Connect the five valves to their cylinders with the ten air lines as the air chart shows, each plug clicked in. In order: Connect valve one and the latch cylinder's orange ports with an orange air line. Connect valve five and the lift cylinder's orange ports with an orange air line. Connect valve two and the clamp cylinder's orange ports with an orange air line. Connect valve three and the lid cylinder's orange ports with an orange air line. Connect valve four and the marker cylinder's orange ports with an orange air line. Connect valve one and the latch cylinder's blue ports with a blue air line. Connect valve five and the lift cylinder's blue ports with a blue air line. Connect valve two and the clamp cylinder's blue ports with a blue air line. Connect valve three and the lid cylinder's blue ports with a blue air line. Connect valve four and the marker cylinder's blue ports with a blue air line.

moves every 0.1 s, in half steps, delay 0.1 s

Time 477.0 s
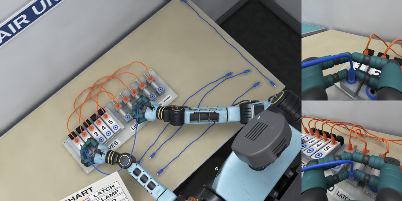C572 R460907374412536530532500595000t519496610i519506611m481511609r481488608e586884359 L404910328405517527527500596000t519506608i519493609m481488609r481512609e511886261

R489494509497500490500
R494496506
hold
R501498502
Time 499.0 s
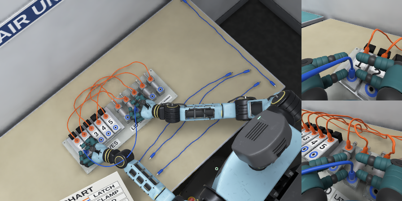C572 R457911376415543529532501595013t519485609i519514609m481515609r481485609e581882362 L404910327409535525526500596012t519514609i519486608m481485609r481515609e509885261

R503498498 L508496498r500499500
R503494498 L516494495
R503486498 L532486491
R502478499 L546480487
R500462500 L556474484
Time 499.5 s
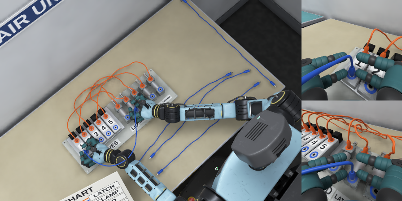C572 R457910376415544529532501595015t519484609i519515609m481516609r481484609e581882362 L406910327410535525526500596013t519515609i519485609m481485609r481515610e511886260

R497448502 L557474483498502501500
R491440501509494499500 L544478488482508505500
R486438496519488496500 L524482493463514512500
R483444491529482495500e481478539 L510488497435524519500
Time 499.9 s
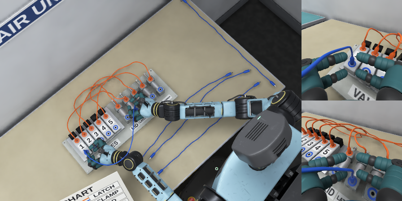C572 R457904376415544529532501595015t519484609i519515609m481516609r481484609e580881364 L413906325410535525527501596014t519515609i519485609m481485609r481515609e517887255

R481444488535478493500 L503488501413534525500
R482450485537476492500 L502490499394540529500
R484452484540476493500 L502490499386544531500
R485458481540476493500 L502490496386544531500
